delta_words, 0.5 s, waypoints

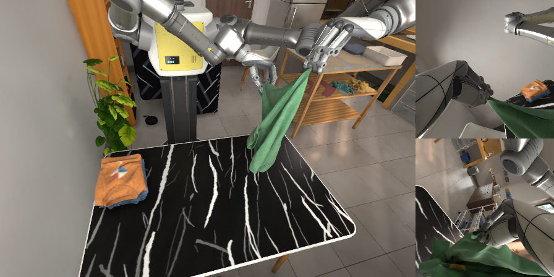R 236 356 677, 27 81 -53, 96 -17 23, 0, tips 17 43 135, 27 54 136, 6 52 135, -11 52 132. L 268 180 479, -50 85 -17, 80 53 28, 0, tips 20 -55 130, 28 -57 137, 6 -45 132, -11 -51 132. Base. Camera 1461, 3 67 74, 100 -4 0

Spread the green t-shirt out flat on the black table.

R left 5 up 40 away 10 tipaway 10 ccw 2t506547472i490473485m499487492r500500500 L right 10 down 30 near 20 tipaway 2 tipright 6 open 1t504469480i489530484m499506496r500500500 B500500500
